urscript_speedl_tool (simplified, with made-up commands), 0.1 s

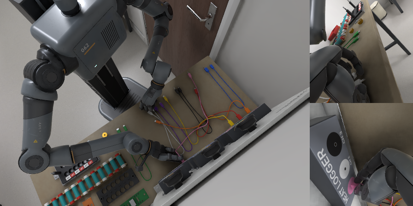R 43 852 32, 98 1 -20, -1 100 1, 2, tips 16 37 123, 24 55 126, 6 55 125, -14 43 56. L -95 908 296, 4 97 -23, 65 15 75, 8, tips 17 -29 107, 25 -64 109, 6 -44 75, -13 -40 67. Base. Camera 911, -7 94 33, 100 8 0

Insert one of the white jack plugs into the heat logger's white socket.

right: speedl(in_tool([0.000, 0.000, 0.000, 0.00, 0.00, 0.00]), a=5)
right: rq_move(255)
right: set_thumb([0.000, 0.000, 0.000])
right: set_index([0.000, 0.000, 0.000])
right: set_middle([0.000, 0.000, 0.000])
right: set_ring([0.000, 0.000, 0.000])
left: speedl(in_tool([-0.025, -0.007, 0.008, -0.05, 0.00, -0.02]), a=5)
left: rq_move(231)
left: set_thumb([0.000, 0.000, 0.000])
left: set_index([0.000, 0.000, 0.000])
left: set_middle([0.000, 0.000, 0.000])
left: set_ring([0.000, 0.000, 0.000])
set_base([0.000, 0.000, 0.00])
